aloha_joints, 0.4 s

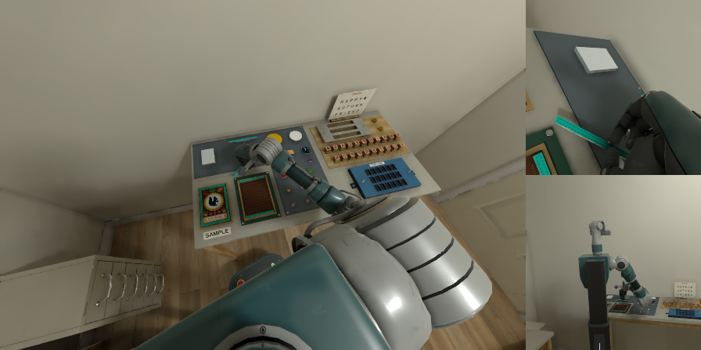R joints 7 30 -19 106 27 -59 5, 517 -154 25, 8 3 -100, 94 34 9, 0, tips 17 35 106, 19 53 108, 7 44 67, -10 41 60, -21 40 54. Torso joints 787. Base. Head -28 60. Camera 111 -35 667, 44 -23 -87, -46 -89 0
[0.114, 0.516, -0.326, 1.847, 0.475, -1.032, 0.085, 0.00, 0.017, 0.035, 0.106, 0.019, 0.053, 0.108, 0.007, 0.044, 0.067, -0.010, 0.041, 0.060, -0.021, 0.040, 0.054, 0.787, 0.000, 0.000, 0.000, -0.482, 1.055]

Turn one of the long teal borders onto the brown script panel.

[0.092, 0.639, -0.404, 1.911, 0.727, -0.983, -0.151, 0.00, 0.018, 0.037, 0.105, 0.019, 0.051, 0.106, 0.007, 0.044, 0.067, -0.010, 0.041, 0.060, -0.022, 0.040, 0.055, 0.787, 0.000, 0.000, 0.000, -0.482, 1.055]
